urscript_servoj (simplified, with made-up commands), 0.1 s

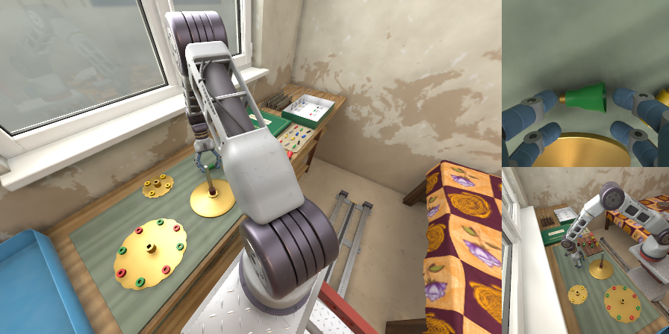R joints 25 53 90 2 56 96, 764 -219 40, -28 17 -94, -53 -85 1, 52, tips 18 -35 147, 18 34 147, -18 33 147, -18 -33 147. Torso joints 430. Base. Head -53 45. Camera 252 125 623, 43 -56 -71, -80 -60 0
servoj([0.4342, 0.9217, 1.5766, 0.0368, 0.9775, 1.6675])
rq_move(149)
set_thumb([0.018, -0.035, 0.147])
set_index([0.018, 0.034, 0.147])
set_middle([-0.018, 0.033, 0.147])
set_ring([-0.018, -0.033, 0.147])
set_torso([0.430])
set_base([0.000, 0.000, 0.0000])
set_head([-0.9232, 0.7875])

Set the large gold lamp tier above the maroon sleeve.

servoj([0.4342, 0.9143, 1.5784, 0.0367, 0.9829, 1.6677])
rq_move(148)
set_base([0.000, 0.000, -0.0001])
